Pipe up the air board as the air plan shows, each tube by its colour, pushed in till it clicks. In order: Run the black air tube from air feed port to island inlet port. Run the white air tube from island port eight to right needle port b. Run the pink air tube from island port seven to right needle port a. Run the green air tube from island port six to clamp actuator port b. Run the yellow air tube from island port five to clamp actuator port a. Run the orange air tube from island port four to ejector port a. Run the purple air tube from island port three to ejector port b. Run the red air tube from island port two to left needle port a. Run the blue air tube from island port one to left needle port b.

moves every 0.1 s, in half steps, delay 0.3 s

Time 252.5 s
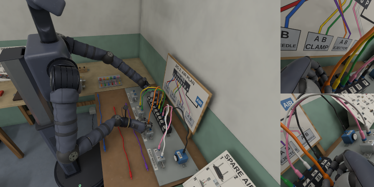C538 R521687411572537559565495424000t519535606i519555608m506545563r490543556l478542551e421659342 L539684451509551415400507494000t518465606i519444608m507455563r490456555l478458551e446620505

R498520501 L495522503e492516498
R498522501 L495524503e492518498
R498524501499500504500t500519490 L495526503501498502500e495518497
L497522503e495514497
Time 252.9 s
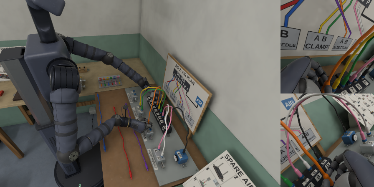C538 R521687412572539558565492424000t519535606i519555608m506545563r490543556l478542551e421659343 L539684451508551415400506494000t519464605i519444607m507455563r490456555l478458551e446621503

R498516501 L497518503501500502500e497510497
hold
hold
R498504501500500500500 L498506501500500500500
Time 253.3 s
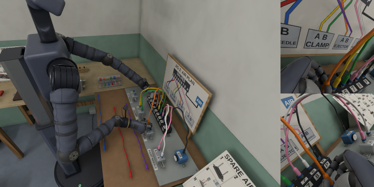C538 R521688411572539557565492424000t520535606i519555608m506545563r490543556l478542551e421659343 L539686451508551415400506494000t519464605i519444607m507455563r490456555l478458551e446623503

R500496500499500498500 L500496500501500498500
R500494500 L500494500
hold
R500496500501500498500 L500496500t501486492i503515491
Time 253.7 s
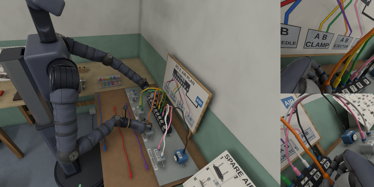C538 R521688411572539557565492424000t519535606i519555608m506545563r490543556l478542551e421659343 L539685451508552415400506494000t519464605i519444608m507455563r490456555l478458551e445623504

hold
Lt502483490i504516489
R500498500 L500498500t502481489i504518488
R498504499 L500506500e494514492
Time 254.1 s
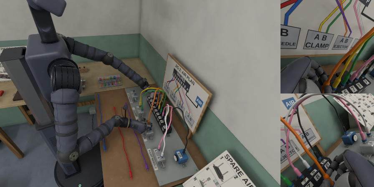C538 R521688411572539557565491424000t518535606i519555608m506545563r490543556l478542551e421659343 L539685451508552415400507494000t518464605i519444608m507455563r490456555l478458551e445622505

R498512499 L498512501
L498514501
Rt500515492i503484489 Lt502486492i503514491
R500508500t499505498i501494497 L500510500t500495498i501505498
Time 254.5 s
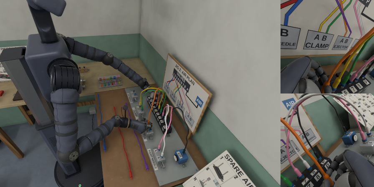C538 R521688412572538557565491424000t518535606i519555608m506545563r490543556l478542551e421659343 L539685451509552415400507494000t518464606i519444608m507455563r490456555l478458551e445623505

R500504500t500499500i500501500 L500504500t500501500i500499500
Rt499498500i499502500 Lt500502500i500498500
R502504501499500502500t500496501i500503499 Lt500503501i500497500
Rt500495501i500503499 Lt499504500i499497500
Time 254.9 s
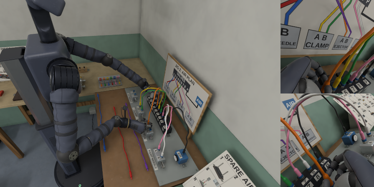C538 R521688411573538557565490424000t519535606i519555608m506545563r490543556l478542551e421659343 L539685451509551415400507494000t519464605i519444608m507455563r490456555l478458551e445624504

Rt499496500i499506499m500499505r500499502l500498504
Rt499500499i499504500m500498507r500498506l500499503 Lt499501500i499497500m500501503r500501502l500500501
R496498499t499500499i499504500m500499507r500499504l501498506 L499496504t500501501i500495500m500501507r500503504l501503503e494504507
R485490488m500500506l501499505 L498486522m500502507r500501504l501501504e490496528
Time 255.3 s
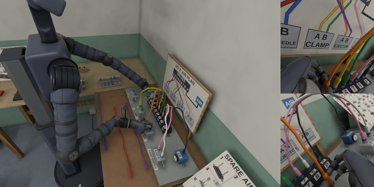C538 R521688411572539557565491424007t518530607i518559608m506545563r490543556l478542551e421659343 L539686451508552415400507494006t519468606i518440608m507455563r490456555l478458551e445624504

R471482476498498499500r500500502l500500503 L494472546502498501500t500501500i500498500m500500506r500503504l501502504
R457480468491494502500l500500502 L482462566510498501500m500500505r500501506l501501505
R448480461484490504500r500500502e480454437 L472460573518496503500
R452486462477486508500r500500502e494446430 L468468566524494504500r500499503
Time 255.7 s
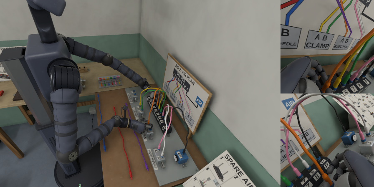C538 R521688411572539557565491424009t517529606i518564608m506543571r490541561l478539556e420659342 L539685451508552415400507494009t518470606i518436608m507457568r490459558l478460553e444624507

R464494465473484509500m500500501r500500502l501500501e505446435 L469476552528496505500r500500502l500500501
R475502464470482511500r500500502 L470482544528496505500
R483504462470482511500 L467484539528494505500
R492506461470480511500r500499501 L458488532528494505500
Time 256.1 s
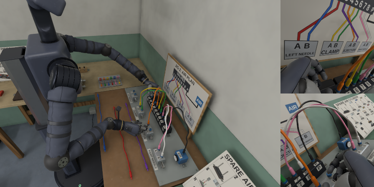C538 R510684403567548557570485430010t517529606i517565608m506543573r490541563l478539559e416649329 L534677467510562422401506491010t518471606i518435608m507457574r490460565l479461559e440612526

R497508458468480510500r500499501 L453490527528496503500
R501508457468482510500 L449494519528496503500
R505508458470482511500e554434461 L448496509526494505500
R507510458470482511500e559430464 L448498502526494505500
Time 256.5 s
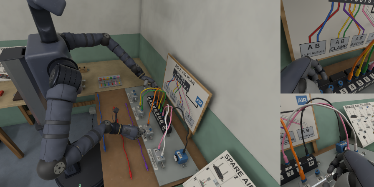C538 R506685394555565553580477445010t517529606i517565608m506543574r490541565l479539560e421637317 L526674476511577437401504488010t518471606i518435608m507457574r490460566l478461559e438595534

R509510459468482510500 L447502498528496505500e508448486
R509508459468482510500 L446504494528496505500e509458484
R509508461470480511500 L445506489528494505500e509470484
R509508461470480511500 L447508488528494505500e511484482
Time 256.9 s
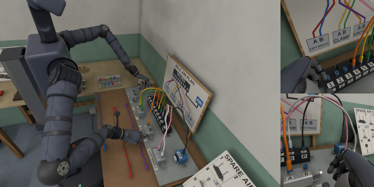C538 R506688385543579543589472463010t517529606i517565608m506543574r490540566l479539560e432623308 L515674480511588454401504484010t518471606i518435608m507457574r490460566l478461559e437582536

R511510459468482510500 L447512488528494505500e513496481
R511510459468482510500 L450514486528496505500e512508485
R510510461468482510500 L450520484528496505500e515518483
R509510461468482510500 L454526486528494505500e521526475
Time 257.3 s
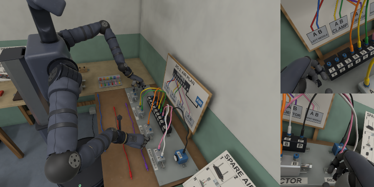C538 R508690375531590529595473483010t517529606i517565608m506543574r490540566l479539560e445607304 L503675479509596473402504481010t518471606i518435608m507457574r490460566l478461559e439575533

R509510461470482511500e564438524 L457530484528494505500e522538473
R511510459470482511500e557444526 L463536484528494505500e522552471
R513508460468482510500e542458522 L467542483526494505500e524562465
R511508459470482511500e524470517 L470544481524494502500e514574471
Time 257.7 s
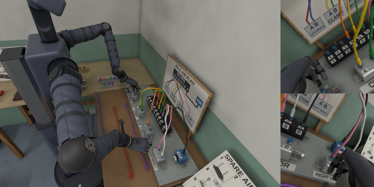C538 R510693366522597510597478502010t517529606i517565608m506543574r490540566l479539560e458594307 L492679476506600493403505478010t518471606i518435608m507457574r490460566l478461559e442579529

R512510458475484510500e514480508 L470548481522496502500e507584475
R510510457481488507500 L472550482518496503500e496588484
R509508461489494503500 L476546483510498503500e486584492
R504506476494498500500 L486530492e488550497
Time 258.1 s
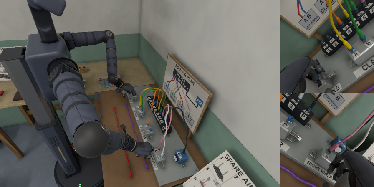C538 R512695356514599491597488520010t517529606i517565608m506543574r490540566l479539560e467585311 L485688473503599513404506474010t518471606i518435608m507457574r490460566l478461559e446592523

R502502492 L496510499502500499500e496516499
Le500502500
hold
hold
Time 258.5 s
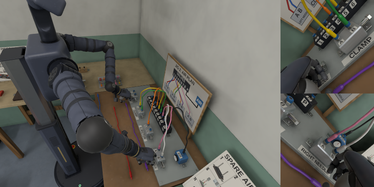C538 R514697348512598482596493526010t517529606i517565608m506543574r490540566l479539560e469582312 L480697471500598521404506473010t518471606i518435608m507457574r490460566l478461559e444607521

hold
hold
R498500501
hold
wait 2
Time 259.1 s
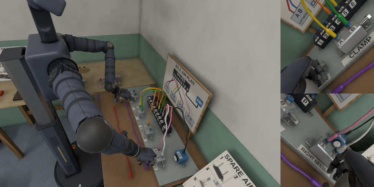C538 R514697348512597481596493526010t517529606i517565608m506543574r490540566l479539560e469582312 L480697470501598522404507473010t518471606i518435608m507457574r490460566l478461559e444608520

R500508500509498498500 L498510501493500494500e483522518
R501518498520496495500 L498518501485502488500e464546534
R499522496524496494500 L497522503480504482500e454552541
R499522498527498493500 L497522503480504480500e453550537
R499526498522498494500 L497526503486502484500
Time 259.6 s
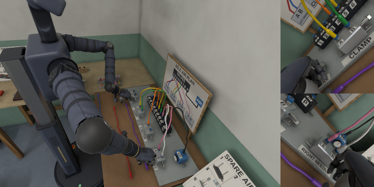C538 R514697349513598484596492527010t517529606i517565608m506543574r490540566l479539560e468583312 L480698470503598520404508473010t518471606i518435608m507457574r490460566l478461559e443609522

R499530498516498496500 L498532501489502489500
R501530498 L499532502
R500526500 L499526502499500498500
R500516500 L500514500
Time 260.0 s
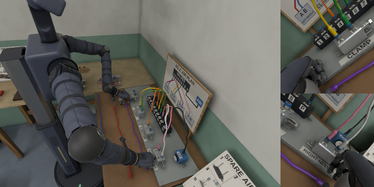C538 R514703349518598502595483527010t517529606i517565608m506543574r490540566l479539560e463589309 L480703471515598508405517474010t518471606i518435608m507457574r490460566l478461559e434619529

hold
hold
Rt500504500i500496500 Lt499496501i500504500
Ri501495500 Li501505500
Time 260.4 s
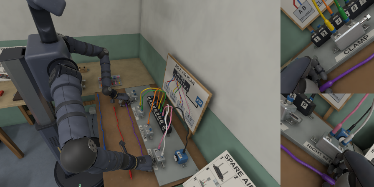C538 R514708348518598505595481526010t517529606i517565608m506543574r490540566l479539560e457597307 L480708471518598505405519474010t518471606i518435608m507457574r490460566l478461559e432623529

Rt501504500i501495500 Lt500496500i501505500
Ri501495500 Li500505500
Rt500502500i500495500 Lt500498500i500505500
Ri500495500 Lt500498500i500505500
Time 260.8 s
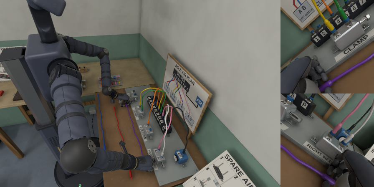C538 R514708348518598505595481526005t517532606i518561608m506543574r490540566l479539560e457598307 L480708470518598505405519474005t517468607i518439608m507457574r490460566l478461559e432623529

Rt500503500i500499500 Lt500501500i500501500
Rt500500499i500498498 Lt501500498i501502498r500500499
Rt501502498i501496497m500501498r500500498l500500498 Lt501497497i501504496m500500497r500500497l501499498
Rt500504497i501494496m500500497r500500497 Lt501494497i501506497
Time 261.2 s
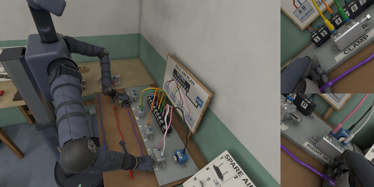C538 R514708348518598505595481526001t518534606i518557609m506543574r490540566l479539560e457598307 L480708471518598505405519474001t517466607i518443609m507457574r490460566l478461559e432623529

Rm500500497r500500497l501500497 Lt500495498i501505498m500500497r500500497l501499497
Rt500506497i501493497m500500497r500500497 Lt500494497i501506497m500500497r500500497
Rm500500497r500500497l501501497 Li501507497m500500497r500500497l500500498
Rm500500497r500500497 Lm500500497r500500497l500500498
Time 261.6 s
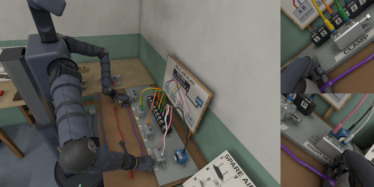C538 R514708348518598505595481526001t518534606i519557608m506544572r490540564l479539558e457598307 L480708471518598505405519474001t518466606i519444607m507457571r490460564l479461558e432623529

hold
R500496500i501494497m500500497r500501497l500500498 L500496500t500494498m500500497r500499497l500499498
R502478501 L502480501
R503460505t500505498m500500497r500501498l500500498 L503460503t500495498i501506497m500500497r500499498l500499498e505474514
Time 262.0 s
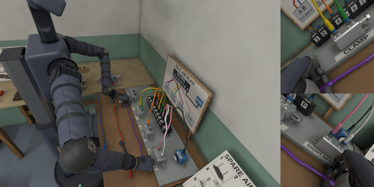C538 R514708348518598505595481526001t518534606i518556608m506543568r490540560l479540555e457598307 L480708471518598505405519474000t518466606i518444608m507457567r490460560l479460554e432623529

R502448521m500501497r500501498l500501498 L498444516i501505497m500499498r500499498l500499498e504458524
R501448542500500500500t500504498i501495497 L493436535
R498462568501500498500r499501499l500501499 L483446562501500498500m500499499r500499499
R495482586m500501499r499501499l500501499 L477462579501500496500m500499499r499498499
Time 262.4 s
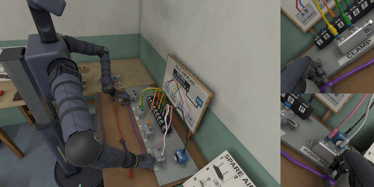C538 R514702349518598505595481526001t518534606i518556608m506544565r490541558l479540552e461591308 L480702471518598505405519474000t518466606i518444609m507457564r490459557l478459552e432621530

R495498588501500498500r500502499 L478480583e434476569
R499508579501500496500 L483496576501500498500e433488556
R505524559 L495518557e454502531
R507540537 L503538534e481512509
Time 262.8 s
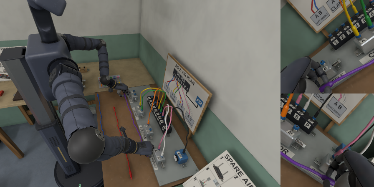C538 R514696362519598505594480526001t518534606i518556608m506545563r490542556l478541551e463589309 L477693483520598506406520474001t518466606i518444609m507455563r490458556l478458551e426611542

R508542517 L508542515
R507534504 L507534504e493524494
R504518499 L504516499e493518496
L500504500
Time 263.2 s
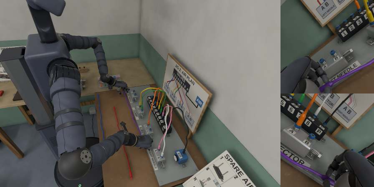C538 R514701375521598505594479526002t518534606i518556608m506545562r490543555l478542551e451612308 L475696495521598506406521474001t518466606i518444609m507455562r489457555l478458551e416611549

hold
hold
hold
hold
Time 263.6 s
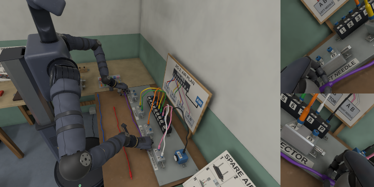C538 R515705376521598506594479526001t518534606i519556608m506545562r490543555l478542551e449617309 L476700496521598506406521474001t517466606i518444609m507455562r489457555l478458551e415615548

R500506500t501503498i501496498m500500501r499500501l500500501
R502512501498500499500t501502499i501497499m500499502r500499502
R502512501486502496500m500499503r500499502l501499502
R500510500473506493500t500501500i500498499m500499503r500499503l501499502
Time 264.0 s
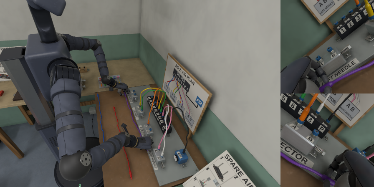C538 R515705376521598506594479526002t518534606i519556608m506545562r490543555l478542551e449617309 L477700496520598506406521474001t517466606i518444609m507455562r489457555l478458551e415615548

R500508500467508493500t500500501m500499503r500499503l501499503 L502502501
R499508502465508493500m500500503
R500508500465508491500m500500503r500499502l500499502
R500506500465508491500
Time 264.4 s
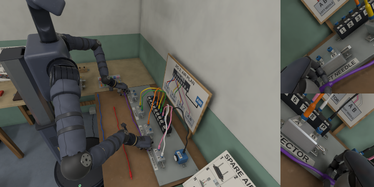C538 R516706376525597493594478526000t518535605i519557608m506544566r490542559l478541553e449621311 L476700496521598506406521474001t517466606i518444609m507455562r489457555l478458551e415615548

R500506500465508493500i500498500m500500502r500500502l500500501
R500506500465508493500l501500501
R500506500465508491500r500500501
R500506500467508491500m500500501
